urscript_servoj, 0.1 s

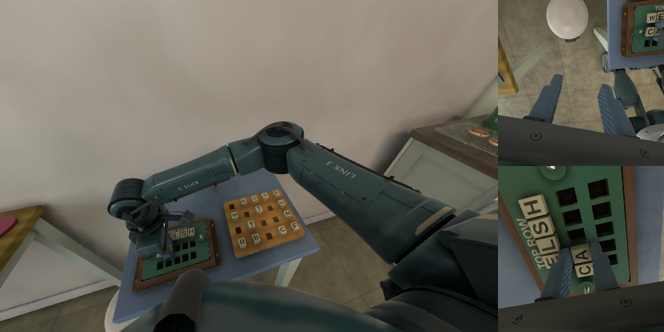R joints 86 -8 -102 83 -92 78 2, 359 129 43, -1 0 -100, -100 -1 1, 24. L joints 115 76 -87 119 -71 110 -152, 341 335 283, 0 1 -100, -32 -95 -1, 44. Torso joints 386. Base. Camera 110 -24 502, 72 -22 -65, -29 -96 0
servoj([1.4979, -0.1458, -1.7834, 1.4512, -1.6106, 1.3652, 0.0281]) # right
rq_move(200) # right
servoj([2.0060, 1.3242, -1.5230, 2.0783, -1.2416, 1.9250, -2.6552]) # left
rq_move(154) # left
set_torso([0.386])
set_base([0.000, 0.000, 0.0000])

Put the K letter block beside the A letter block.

servoj([1.5411, -0.1170, -1.7456, 1.4892, -1.5778, 1.3994, 0.0281]) # right
rq_move(172) # right
servoj([2.0064, 1.3228, -1.5229, 2.0780, -1.2413, 1.9252, -2.6541]) # left
